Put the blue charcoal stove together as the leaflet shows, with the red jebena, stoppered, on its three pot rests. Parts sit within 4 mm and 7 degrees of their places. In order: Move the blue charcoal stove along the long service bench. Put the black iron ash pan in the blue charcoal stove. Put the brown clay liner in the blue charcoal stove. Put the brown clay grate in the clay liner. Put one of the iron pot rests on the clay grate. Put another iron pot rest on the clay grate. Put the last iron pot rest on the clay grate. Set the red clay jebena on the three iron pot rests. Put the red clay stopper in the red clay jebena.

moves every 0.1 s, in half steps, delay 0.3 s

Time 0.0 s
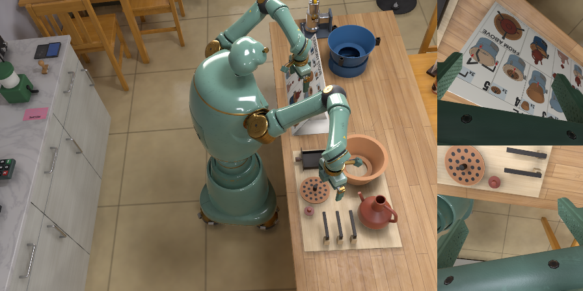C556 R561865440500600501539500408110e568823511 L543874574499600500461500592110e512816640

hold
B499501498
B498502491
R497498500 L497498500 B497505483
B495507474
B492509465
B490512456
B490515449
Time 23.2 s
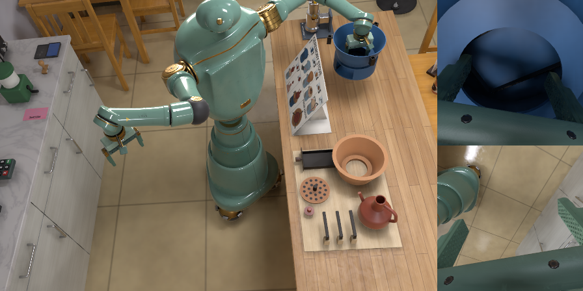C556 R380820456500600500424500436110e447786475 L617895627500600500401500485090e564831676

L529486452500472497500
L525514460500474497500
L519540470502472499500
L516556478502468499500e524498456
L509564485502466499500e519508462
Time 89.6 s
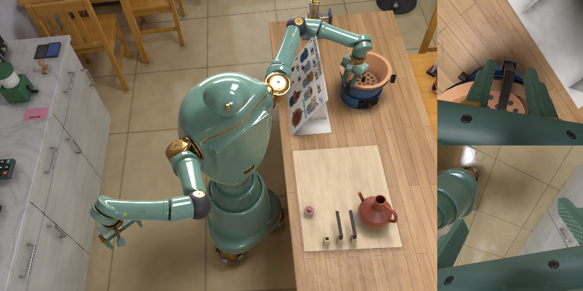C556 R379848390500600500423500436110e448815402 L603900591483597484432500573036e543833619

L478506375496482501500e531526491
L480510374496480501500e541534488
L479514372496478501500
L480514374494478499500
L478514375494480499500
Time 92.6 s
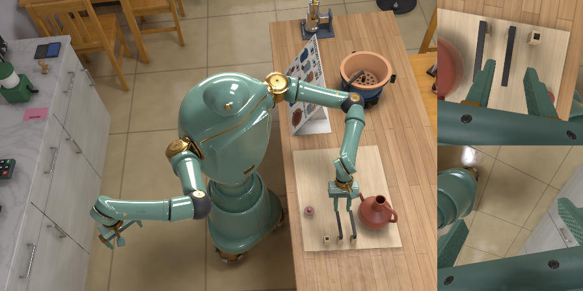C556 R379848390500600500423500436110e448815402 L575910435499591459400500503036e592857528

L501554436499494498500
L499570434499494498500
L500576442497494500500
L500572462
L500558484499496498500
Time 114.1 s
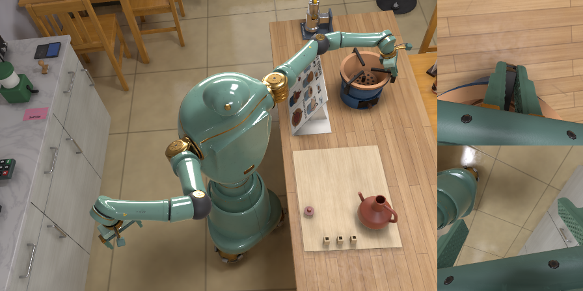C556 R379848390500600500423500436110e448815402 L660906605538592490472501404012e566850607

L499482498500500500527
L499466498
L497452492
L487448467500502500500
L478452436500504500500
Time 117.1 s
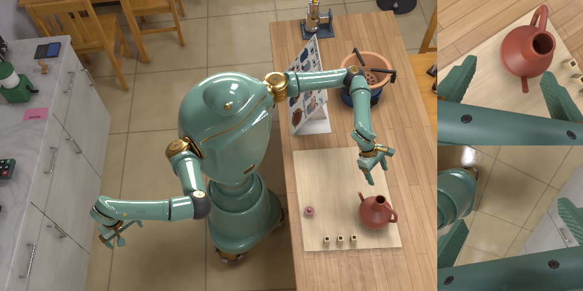C556 R379848390500600500423500436110e448815402 L612893459534587466430500429079e595846554

hold
hold
L501498502
L502500499
L510508490
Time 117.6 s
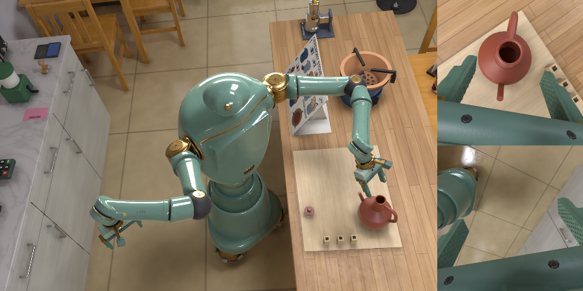C556 R379848390500600500423500436110e448815402 L608893448535587465429500430079e595845541

L519520482500498500500
L529536472500496500500
L533550467499496498500
L526564475499496498500
L513572487
L503566498
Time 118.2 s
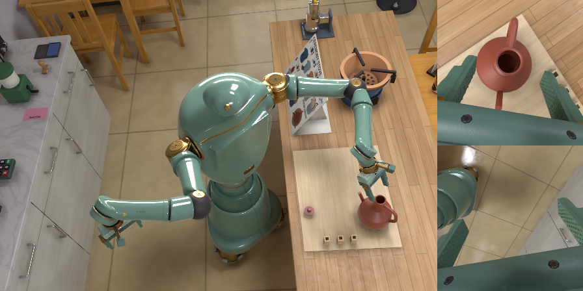C556 R379848390500600500423500436110e448815402 L612897445535587465430500429079e595848537

L500554500
L500540500
L500528500
L500514500
hold
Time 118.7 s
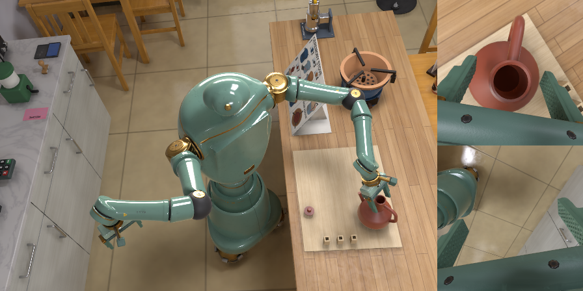C556 R379848390500600500423500436110e448815402 L616914441536587465431500428079e593856533

hold
hold
L500498503500500500460
L500498503500500500460
L498498501500500500460
L500500500500500500460
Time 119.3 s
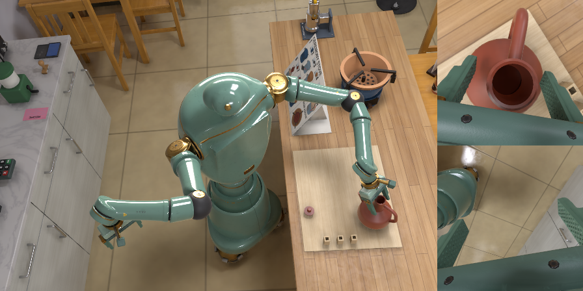C556 R379848390500600500423500436110e448815402 L616918441536587465431500428079e593858532

L500500500500500500490
L500498500500500500490
L500496500500500500490
L500490500
L498482501
L498470501
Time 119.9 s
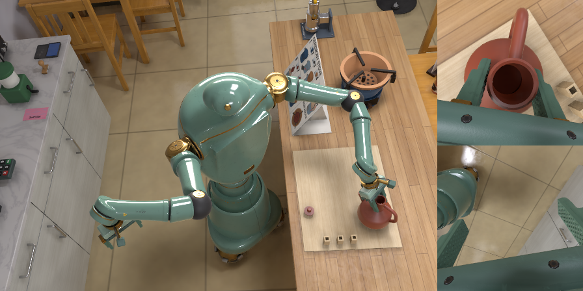C556 R379848390500600500423500436110e448815402 L616918441536587466431500428047e593858532

L498460504
L499444508
L500434526500496500500
L504424550498492501500
L505428575500490503500
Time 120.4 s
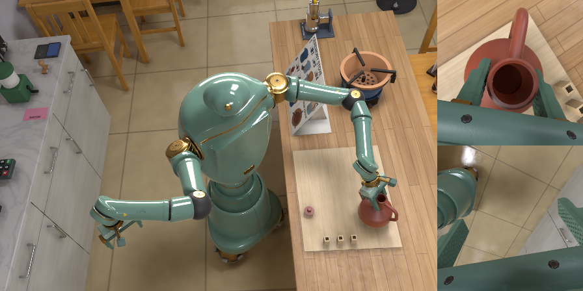C556 R379848390500600500423500436110e448815402 L616913441536587466431500428047e593856533

L506434595500486503500
L506448605502482503500
L508456611502480503500
L508462611501480504500
L509466615500478503500
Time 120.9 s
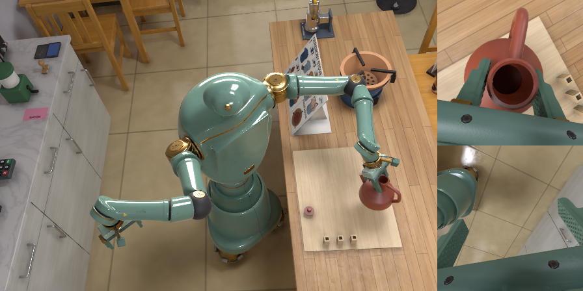C556 R380848390500600500423500436110e448815402 L617896456537587469436499423047e595847546

L507470616501480502500
L508472618502480503500
L506472615502480503500
L507472616501478502500
L507472616500478500500
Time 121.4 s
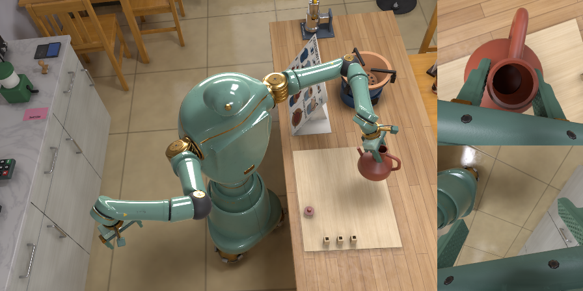C556 R380848390500600500423500436110e448815402 L619887485540589477451499413047e591844570

L509472615500478500500
L509472615500480500500
L507472616500480500500e446516568
L507472616500478500500e447520559
L507472616502478499500e445520553
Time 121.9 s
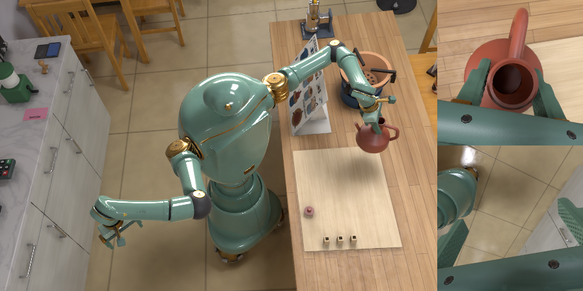C556 R379848390500600500423500436110e448815402 L622880515542590485468500405047e580846592

L509472615502478499500
L509472615502480499500
L509472615499480498500
L508472618500478497500
L508472621500478497500
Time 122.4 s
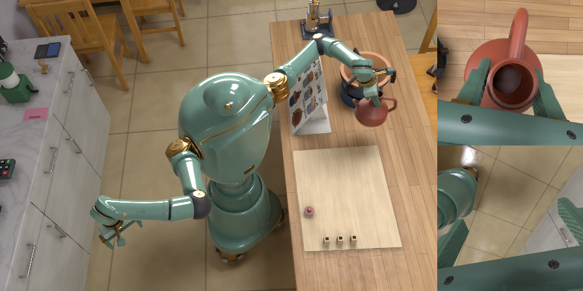C556 R379848390500600500423500436110e448815402 L624873545544589494486501401047e566850607

L507470616500478497500
L507470616499478496500
L508470618501480494500
L507472616501480494500e458478518
L509472615501482494500e461476515
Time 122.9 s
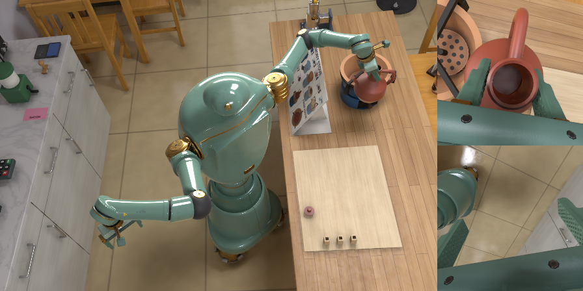C556 R379848390500600500423500436110e448815402 L627866575546589502504500400047e552850616

L507478609500484497500
L505490598500490497500
L505508575500494497500
L503522546502496499500
L500522520
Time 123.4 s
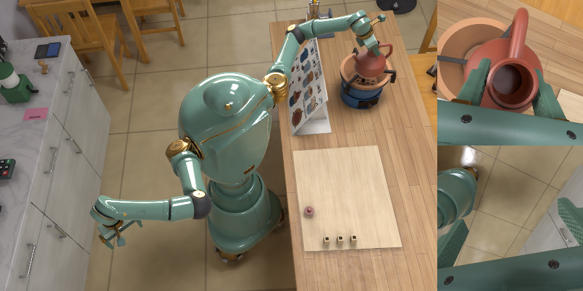C556 R379848390500600500423500436110e448815402 L629860604548587510520500402047e542847621

L498510507
hold
hold
hold
L499506498500500497500
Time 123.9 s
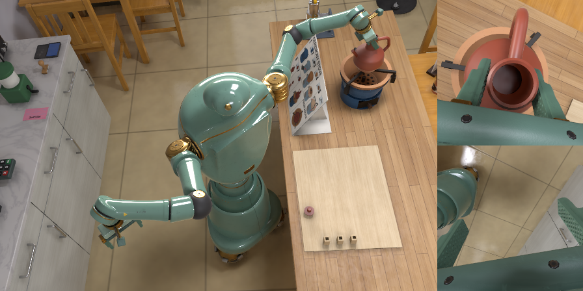C556 R380848390500600500423500436110e448815402 L630865616548587512523500403047e539849622

L498514497
L498514497502500499500
L499512498
L499508498e502514499
L497506500e502514499
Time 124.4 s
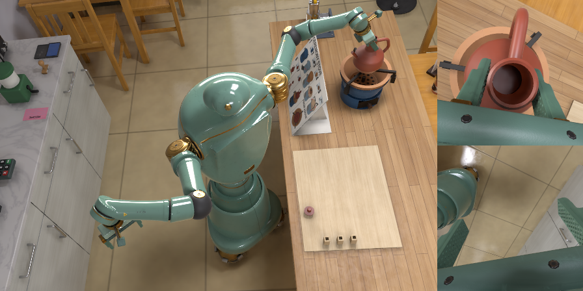C556 R380848390500600500423500436110e448815402 L630867616549586512523500403047e538850622

Le500506500
hold
hold
hold
L498494501
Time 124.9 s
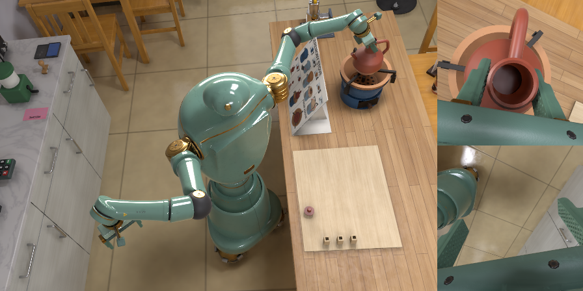C556 R379848390500600500423500436110e448815402 L630869615550586512523501403047e538852622

L498488501
L500484500502502499500
L500488500
L500492500
hold
hold
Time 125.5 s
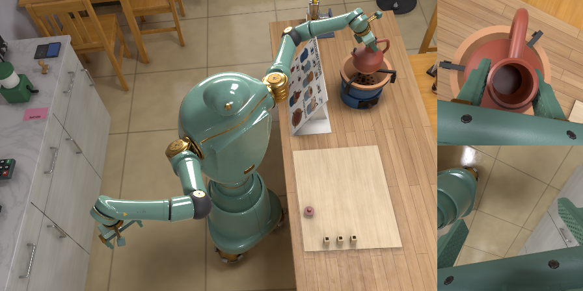C556 R380848390500600500423500436110e448815402 L630867616549586512522501403047e538851622

hold
L497500500
L496504498
L497506500
L497506500
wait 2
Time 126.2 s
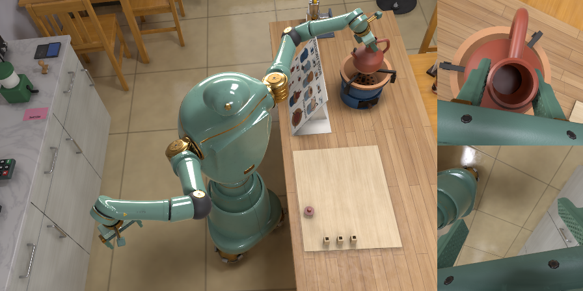C556 R379848390500600500423500436110e448815402 L630868616550586512522501403047e538852622

hold
L500496500500500500500
hold
hold
L497496500
L497500500500500500519
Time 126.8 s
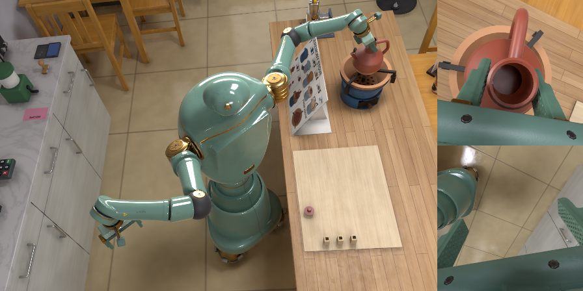C556 R379848390500600500423500436110e448815402 L630869616550586512523501403047e538852622

hold
L500500500
hold
hold
L500494500
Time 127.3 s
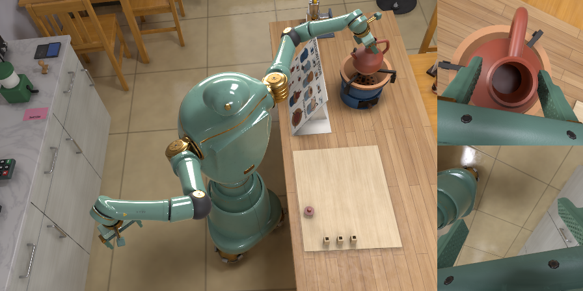C556 R379848390500600500423500436110e448815402 L630869616550586512523501403066e537852622

L500486500
L500468500
L500452500
L498432497
L495418491e518454494
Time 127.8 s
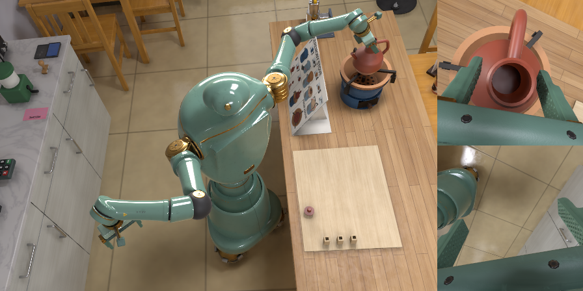C556 R379848390500600500423500436110e448815402 L630868616550586512523501403066e538851622

L487430467501498502500e515462493
L479454438e511474494
L471486411e508490497
L463512392498498501500e510504497
L460534384498498504500e510504497
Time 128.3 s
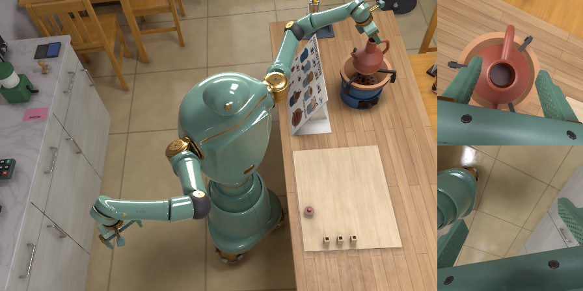C556 R379848390500600500423500436110e448815402 L629851612549586513523501403066e541841621

L460546384498498504500e513496495
L460552384498498504500
L460554387497498505500
L457556386497498505500
L457554389498498504500
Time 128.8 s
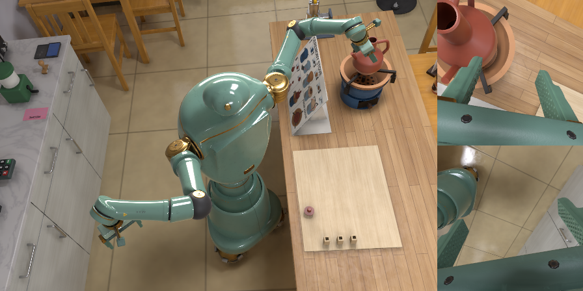C556 R379848390500600500423500436110e448815402 L620854585547587514525502403066e544840620

L457554389498498504500
L454554389497496505500
L451554391
L448554391498498504500
L446554392497498505500
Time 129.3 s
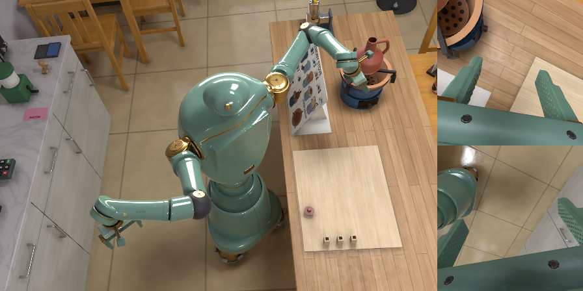C556 R379848390500600500423500436110e448815402 L609869556544589514527501404066e557840613

L445552394497498505500
L443552395498498504500e583538379
L441550396498498504500e569526375
L439548396498498504500e556512367
L436550398497498505500e542504368
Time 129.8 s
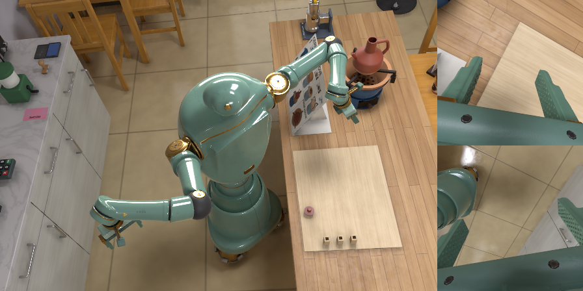C556 R379848390500600500423500436110e448815402 L595883528541590513530501405066e581845592

L434550399497498505500e528500364
L433550398497498505500e517498362
L432550401498498504500e503496361
L431550402497498505500e489496366
L428550401497498505500e476498369
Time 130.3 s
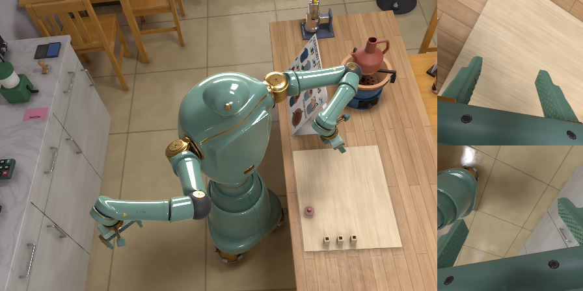C556 R379848390500600500423500436110e448815402 L579896501537592513532501405066e594848557

L430548400497498505500e464496373
L431550402497498505500e457508384
L432554403498498507500e450530394
L437558410498498507500e447540409
L446562421e448532424
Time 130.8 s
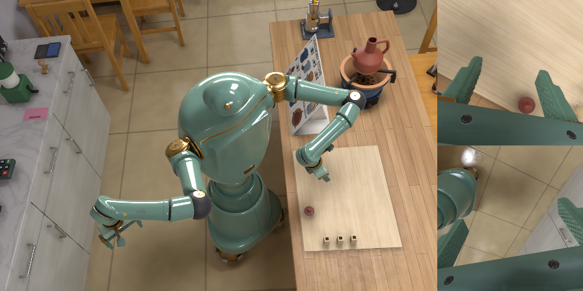C556 R379848390500600500423500436110e448815402 L561910475535593514535501406066e590847520

L460558445
L477552467497500502500
L492532486
L499514498
hold
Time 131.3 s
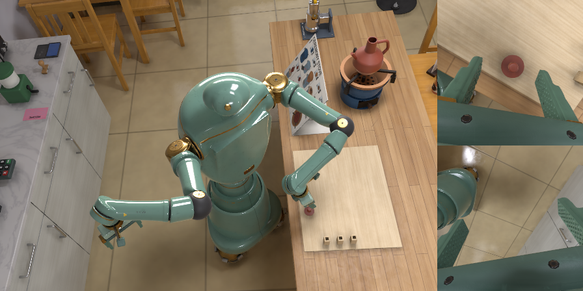C556 R379848390500600500423500436110e448815402 L545925454532594514536501407066e577854497

hold
L507518499500500500482
L514538499e501514504
L514554499e497518502
L510556500497500500500e494524502
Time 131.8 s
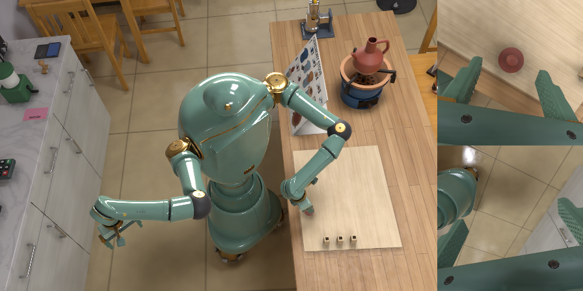C556 R379848390500600500423500436110e448815402 L544929452531594513536501407066e576858496

L504548499
L501534502
L500518500
hold
hold
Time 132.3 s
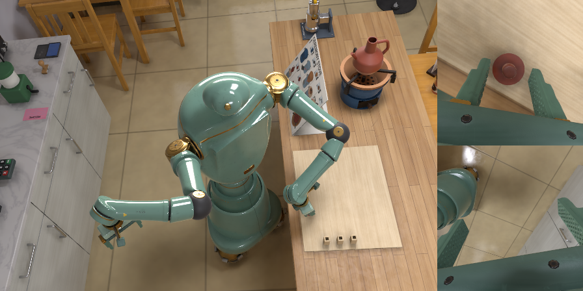C556 R379848390500600500423500436110e448815402 L547941452532594513537500407048e574863496

hold
L501500502500500500460
L501500502500500500460
L498500501500500500470
hold
